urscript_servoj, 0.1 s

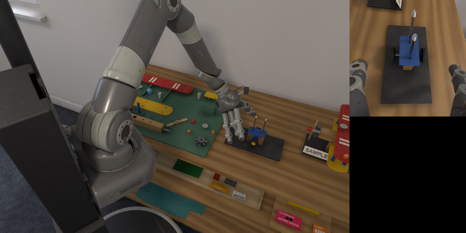R joints -32 50 -16 105 -70 44 -148, 642 -3 853, 31 -63 -72, -88 -48 4, 152, tips 0 -90 177, 30 125 157, 0 91 178, -30 125 157. Torso joints 773. Base. Camera -50 -518 1636, 40 63 -67, 84 -55 -2
servoj([-0.5567, 0.8676, -0.2805, 1.8363, -1.2207, 0.7744, -2.5873])
rq_move(0)
set_thumb([0.000, -0.090, 0.177])
set_index([0.030, 0.125, 0.157])
set_middle([0.000, 0.091, 0.178])
set_ring([-0.030, 0.125, 0.157])
set_torso([0.773])
set_base([0.000, 0.000, 0.0000])

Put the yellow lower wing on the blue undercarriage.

servoj([-0.5568, 0.8652, -0.2789, 1.8373, -1.2177, 0.7753, -2.5847])
set_thumb([0.000, -0.089, 0.176])
set_middle([0.000, 0.086, 0.178])
